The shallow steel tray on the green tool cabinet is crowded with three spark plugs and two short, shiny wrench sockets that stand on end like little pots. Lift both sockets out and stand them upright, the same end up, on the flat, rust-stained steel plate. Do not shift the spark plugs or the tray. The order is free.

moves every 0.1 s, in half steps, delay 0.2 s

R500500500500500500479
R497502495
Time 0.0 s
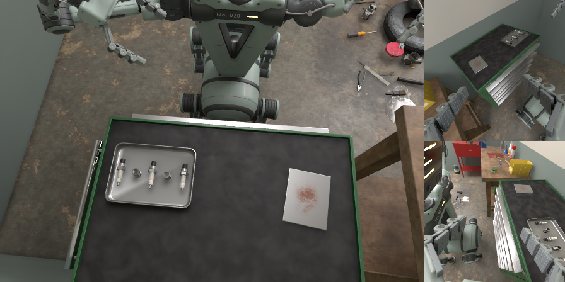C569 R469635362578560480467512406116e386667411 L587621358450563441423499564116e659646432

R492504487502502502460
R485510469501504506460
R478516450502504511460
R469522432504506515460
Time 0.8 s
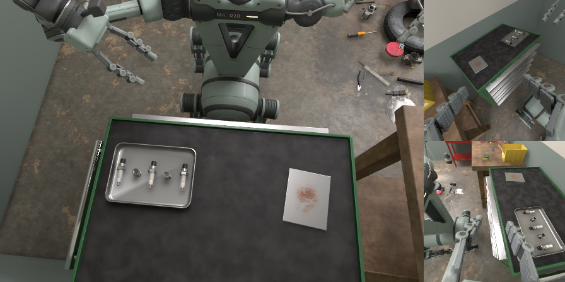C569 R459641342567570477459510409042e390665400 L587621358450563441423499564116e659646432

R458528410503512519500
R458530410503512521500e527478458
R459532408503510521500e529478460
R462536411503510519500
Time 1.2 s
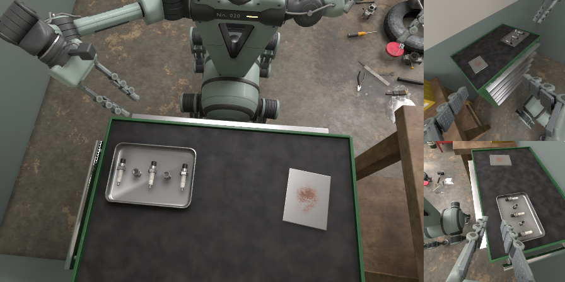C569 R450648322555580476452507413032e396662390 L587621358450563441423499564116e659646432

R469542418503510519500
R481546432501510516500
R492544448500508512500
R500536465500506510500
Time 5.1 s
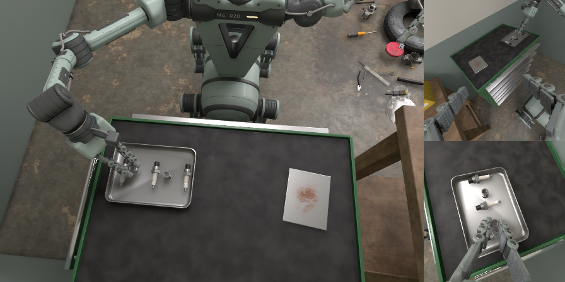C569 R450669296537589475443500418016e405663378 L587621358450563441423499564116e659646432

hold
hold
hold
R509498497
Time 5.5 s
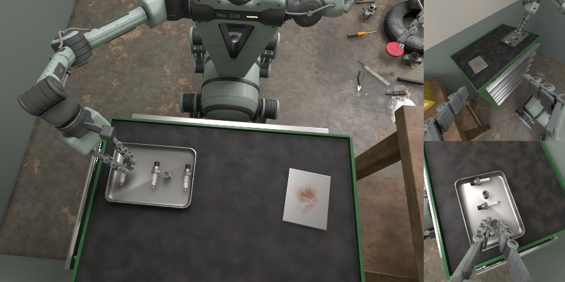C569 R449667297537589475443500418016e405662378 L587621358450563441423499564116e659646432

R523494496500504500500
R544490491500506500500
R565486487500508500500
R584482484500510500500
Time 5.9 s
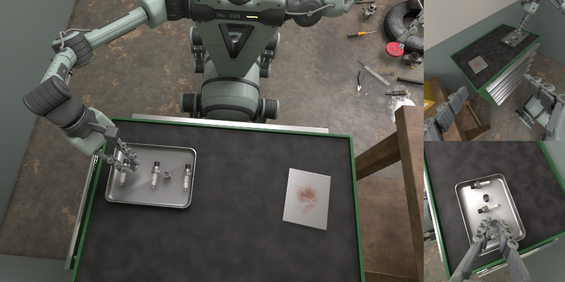C569 R454665296537589474441500419016e408661376 L587621358450563441423499564116e659646432

R596482482498512500500
R601486480498514500500
R603488481500514500500
R603490481500514498500
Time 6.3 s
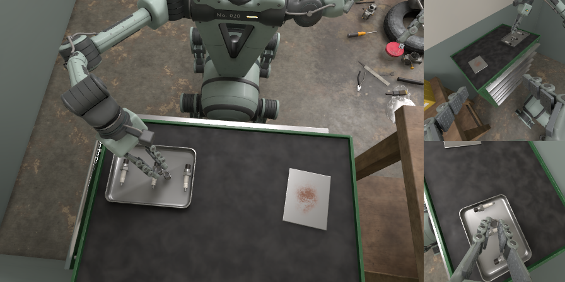C569 R475662292534589470434500425016e417657368 L587621358450563441423499564116e659646432

R603494479498514498500
R603498481498512500500
R603500481500512500500
R603502479500514500500
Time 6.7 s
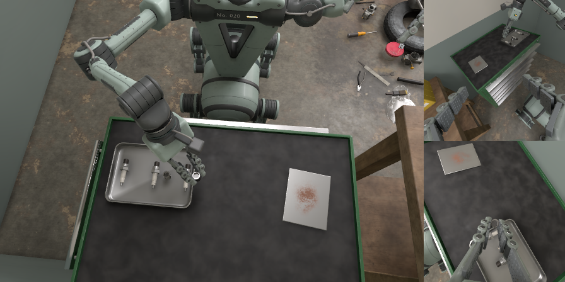C569 R497660287531589467427500432016e431653360 L587621358450563441423499564116e659646432

R603500479498514500500
R603500481498514500500
R603502481498514498500
R603502481498512498500
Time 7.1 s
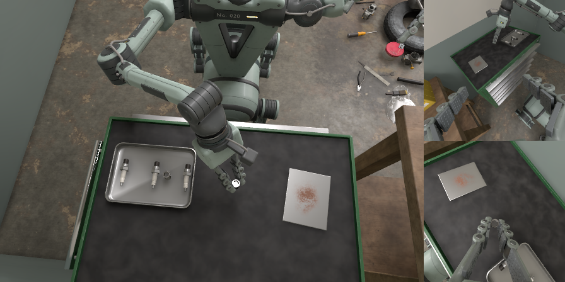C569 R520661283527590465420500440016e450648355 L587621358450563441423499564116e659646432

R603502481498512500500
R601504478498512500500
R597510478498510500500
R585522478498508500500
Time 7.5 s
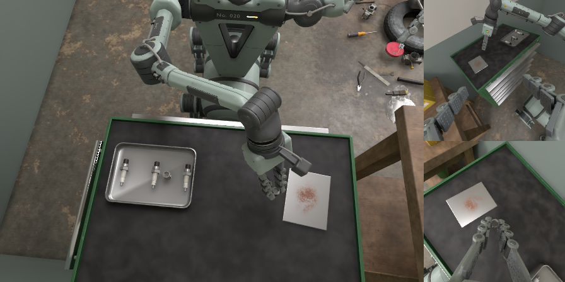C569 R543662279523590462415500448016e473644354 L587621358450563441423499564116e659646432

R568534479498506500500
R546544481
R525550484
R510546488
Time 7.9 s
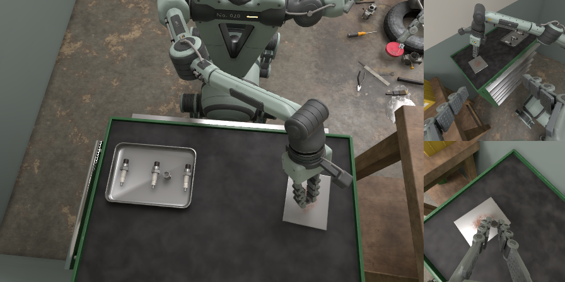C569 R558669274521589461412500452016e491646356 L587621358450563441423499564116e659646432

R505538493
R503524494
R501514496500500500516
hold
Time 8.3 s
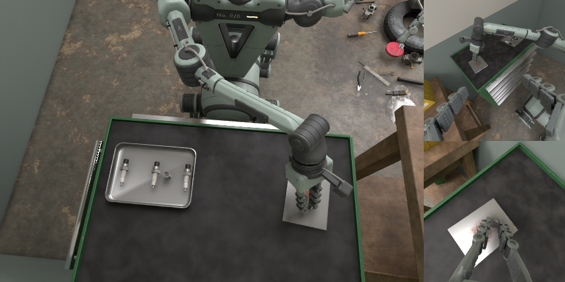C569 R560677272522589460413500452016e491650354 L587621358450563441423499564116e659646432

R500502500
hold
hold
hold
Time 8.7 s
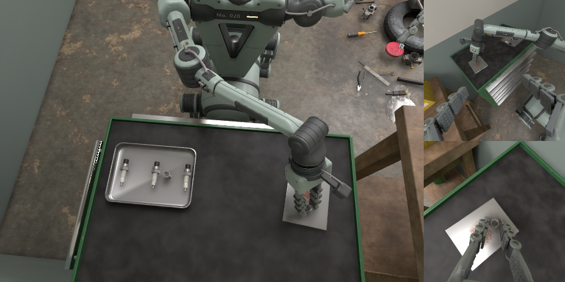C569 R560678272522589460413500452032e491651354 L587621358450563441423499564116e659646432

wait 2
R497492504
R494480509
R489460518
R482444525
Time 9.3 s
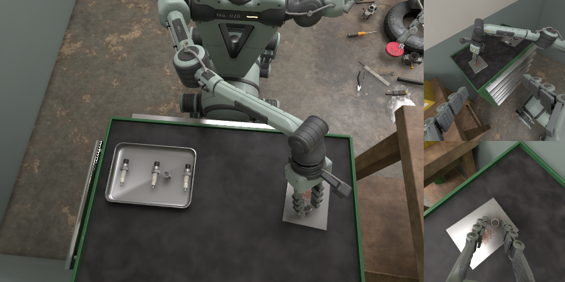C569 R560676273522589460413500451032e490650354 L587621358450563441423499564116e659646432

R462438532500498500500
R439442534500494500500
R418456531502488500500
R406472527502484500500
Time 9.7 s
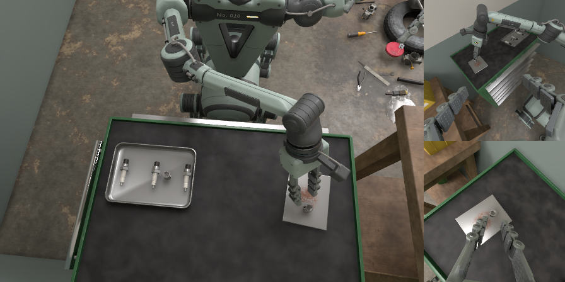C569 R552663280523589460414500450032e479644354 L587621358450563441423499564116e659647432

R401488524502482500500
R399496520502480500500
R398502517502480500500
R398506517502480500500
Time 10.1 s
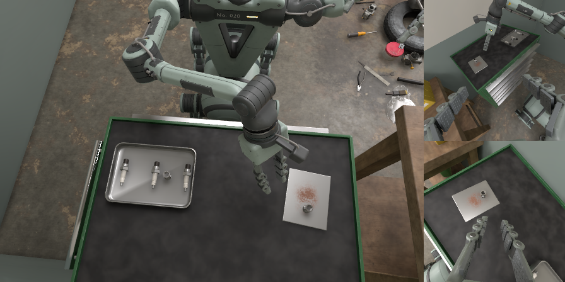C569 R531659285528589464421500439032e456646354 L587621358450563441423499564116e659647432

R398508517504478503500
R398508515504478503500
R398506515502480500500
R396508517502480500500
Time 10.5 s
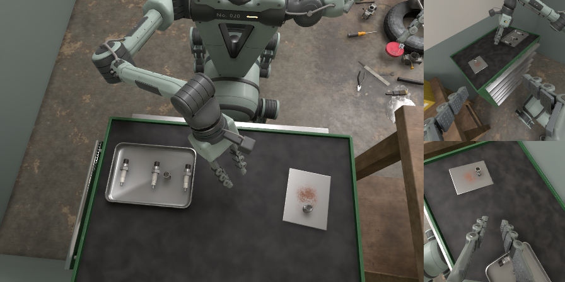C569 R509660289532589469431499427032e437651358 L587621358450563441423499564116e659647432

R398506517502480500500
R400506516502480502500
R404506516502480502500
R408506515502482500500
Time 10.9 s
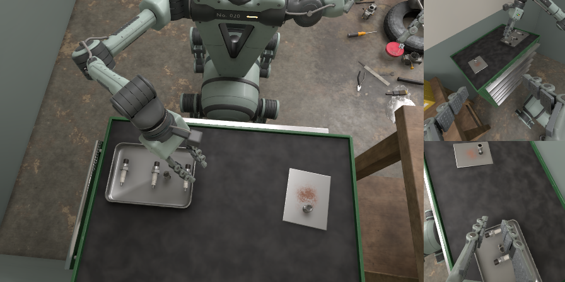C569 R486661293537589474443500418032e423656364 L587621358450563441423499564116e659647432

R423504513502486500500
R439504510500488502500
R461502506500492502500
R475502504502496500500
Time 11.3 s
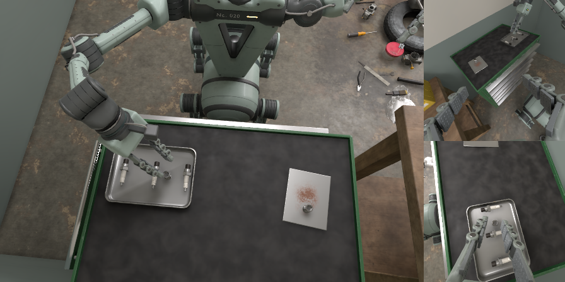C569 R469662296539590479453500412032e415658370 L587621358450563441423499564116e659646432

hold
hold
hold
hold
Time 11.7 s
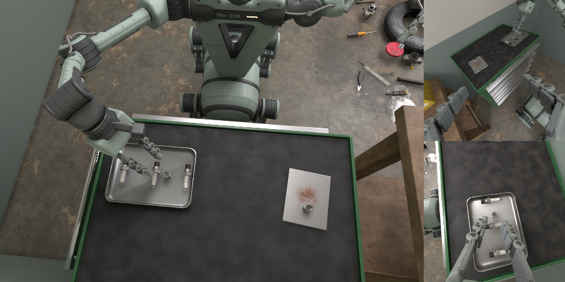C569 R465662296540590481455501411032e414659370 L587621358450563441423499564116e659646432

R498500500
hold
hold
hold
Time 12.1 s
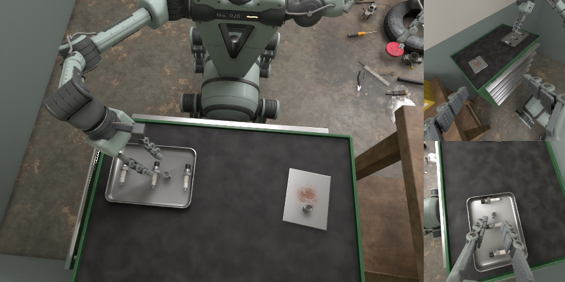C569 R465662296540590481455501411032e414658370 L587621358450563441423499564116e659646432

R507512497
R511526494
R518544491
R522556488
R522552488
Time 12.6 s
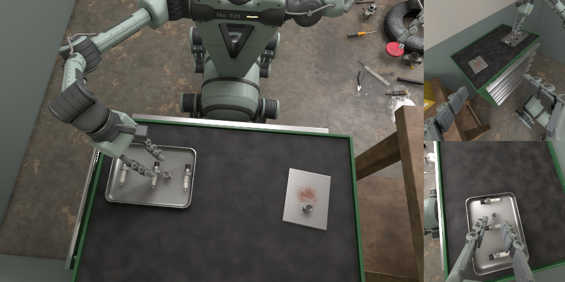C569 R467666295539590480455500411032e414661370 L587621358450563441423499564116e659646432

R520542491
R513528496
R507518497
R502506498
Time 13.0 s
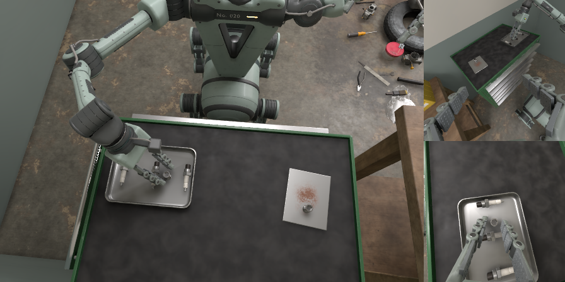C569 R472677293539590481455501411032e414666369 L587621358450563441423499564116e659646432

hold
R500498500500500500483
hold
hold
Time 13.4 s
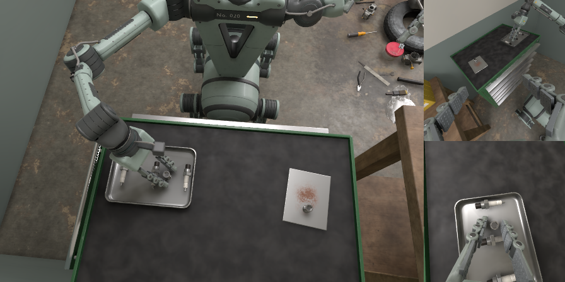C569 R472678293539590481455500411032e414667369 L587621358450563441423499564116e659646432

hold
hold
hold
R500498500500500500492
R498490500500500500492
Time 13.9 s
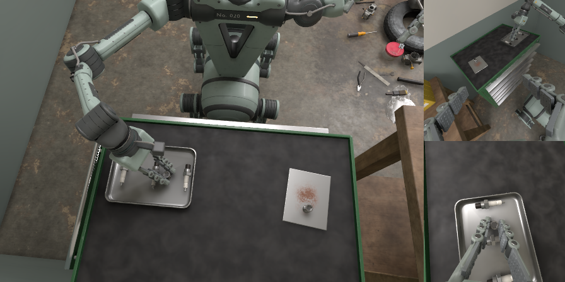C569 R472678293539590481455500411017e414667369 L587621358450563441423499564116e659646432

R496480501500500500492
R493462505
R491450507
R491458505
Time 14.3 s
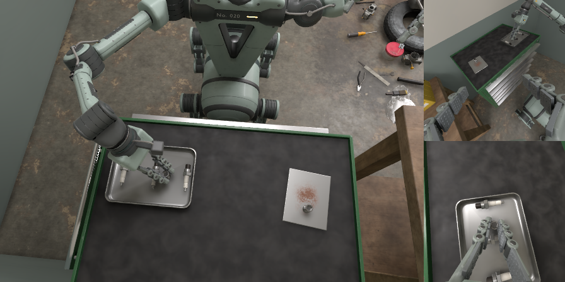C569 R471675293539590481455501411016e414664369 L587621358450563441423499564116e659646432

R495474503
R498488502
hold
hold
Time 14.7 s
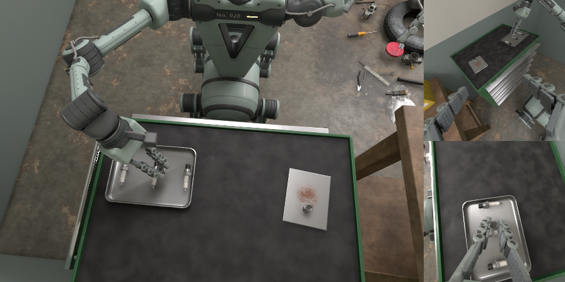C569 R470667294539590481455501411016e415661369 L587621358450563441423499564116e659646432

hold
R511498498
R525494498500504500500
R547488496500510500500
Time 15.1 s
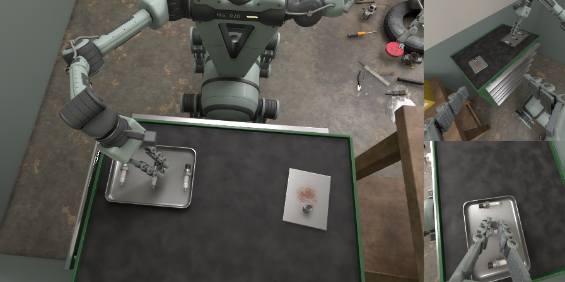C569 R471666294540590481455501411016e416660368 L587621358450563441423499564116e659646432

R566484495498514500500
R586482494498516502500
R601482493500518500500
R607484492500520500500
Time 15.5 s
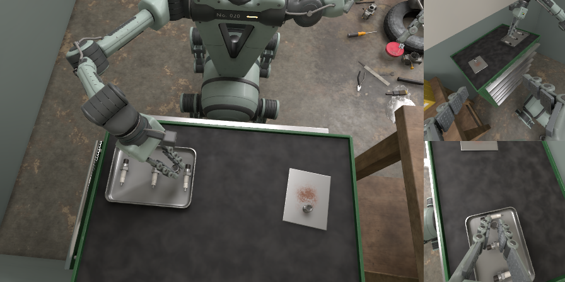C569 R484663293537590476447500416016e422657364 L587621358450563441423499564116e659646432

R605490489500520500500
R605494491498520498500
R607498492498520498500
R607500493498520500500
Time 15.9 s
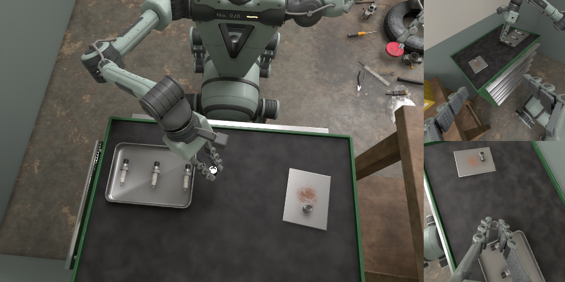C569 R508661291533590471434500425016e437652358 L587621358450563441423499564116e659646432

R607500492500520500500
R607502492500520500500
R607502492498520498500
R605504491498520498500
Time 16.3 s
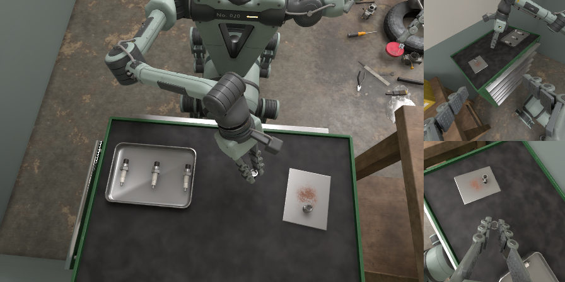C569 R532661289528590467424500436016e455647354 L587621358450563441423499564116e659646432

R601508491498518500500
R591522489498512500500
R575534488498508500500
R549544486
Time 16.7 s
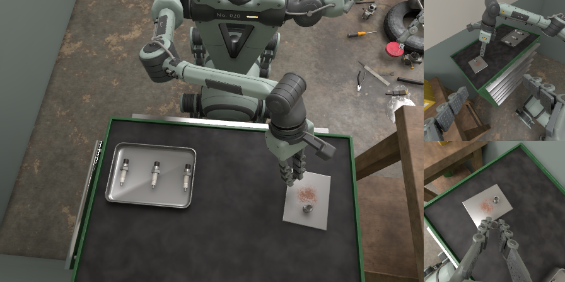C569 R554664287523590464416500446016e477644354 L587621358450563441423499564116e659646432

R529550487498502498500
R512548488
R505540493500500500500
R503526496
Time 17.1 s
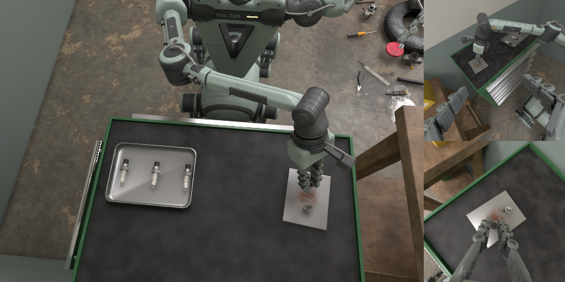C569 R562674284523590462414500448016e482649353 L587621358450563441423499564116e659646432

R500514498500500500516
R498506498
hold
hold
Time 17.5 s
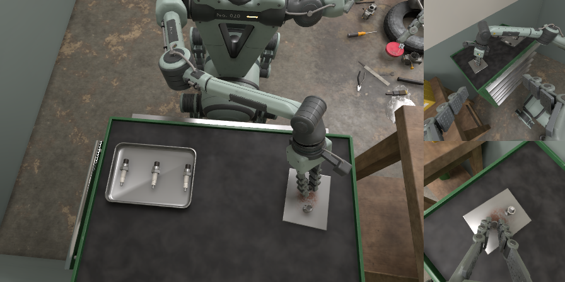C569 R562678284523590462414500448016e482651352 L587621358450563441423499564116e659646432

hold
hold
hold
hold
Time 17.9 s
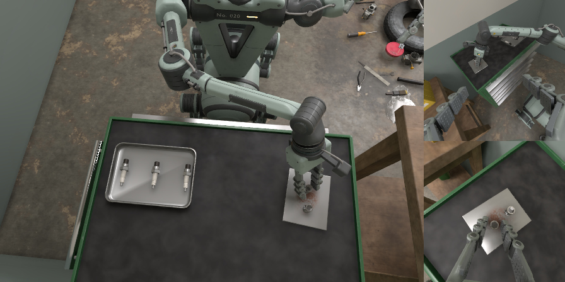C569 R562678283523590462414500448032e482651352 L587621358450563441423499564116e659646432

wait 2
R499492504
R496480510500500500540
R489460516500500500540
R484444524500500500540
R480432535500500500540
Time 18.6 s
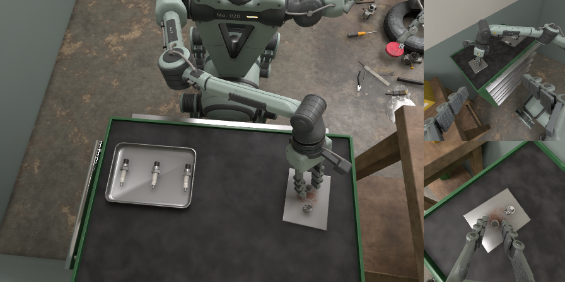C569 R561675285523590462414500448032e481648353 L587621358450563441423499564116e659646432

R472428548502500500540
R464432559502500500540
R461442564500500500540
R463456563500500500540
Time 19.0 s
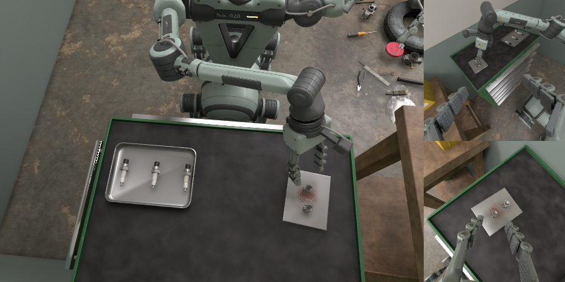C569 R556660294523590462414500448066e474641355 L587621358450563441423499564116e659647432

R467468553502500500539
R478480537
R486488522
hold
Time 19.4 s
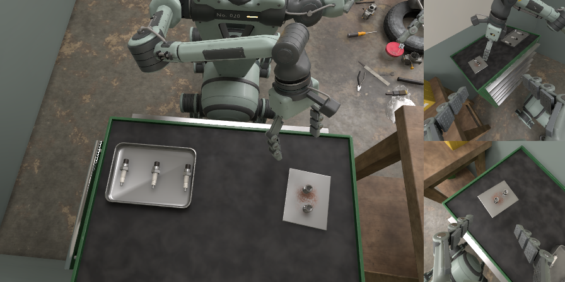C569 R548651306523589462414500448107e464637357 L587621358450563441423499564116e659647432

hold
hold
hold
hold
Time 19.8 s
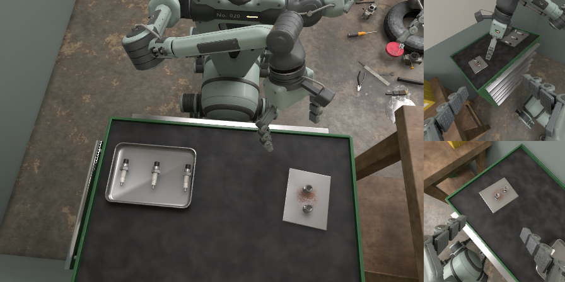C569 R547650308523590462414500448116e464637358 L587621358450563441423499564116e659646432

R500500500
hold
hold
hold
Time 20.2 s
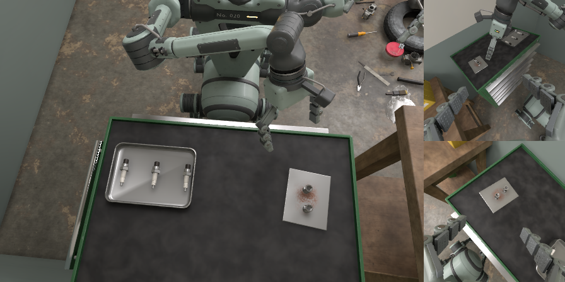C569 R547650308523590463414500448116e464637358 L587621358450563441423499564116e659646432

hold
hold
hold
hold
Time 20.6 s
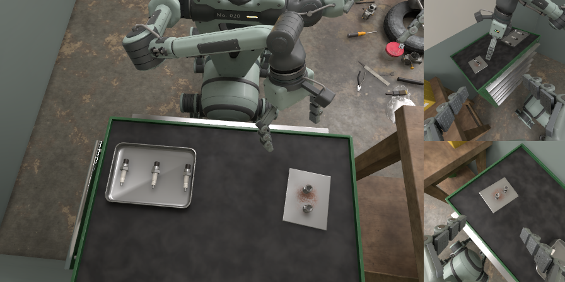C569 R547650308523590463414500448116e464637358 L587621358450563441423499564116e659646432

done
